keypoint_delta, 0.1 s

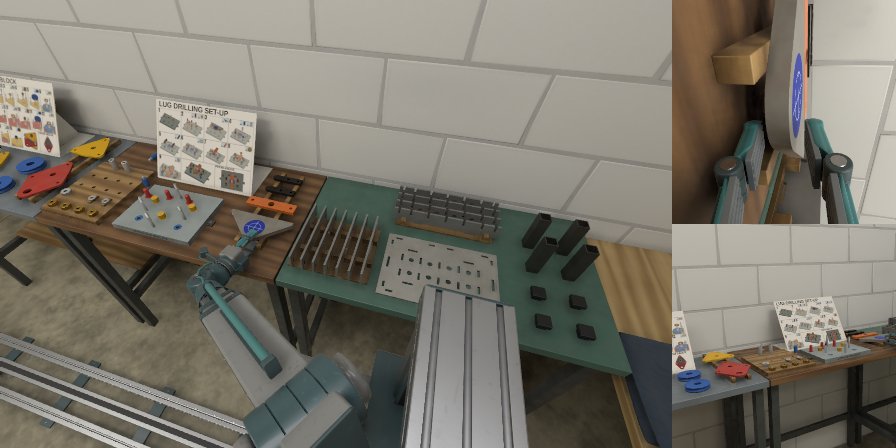R -266 753 665, 35 19 92, 7 -98 17, 31. Base. Camera 786, 0 72 70, 100 0 0

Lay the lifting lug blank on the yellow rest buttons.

R509499517 B500500500
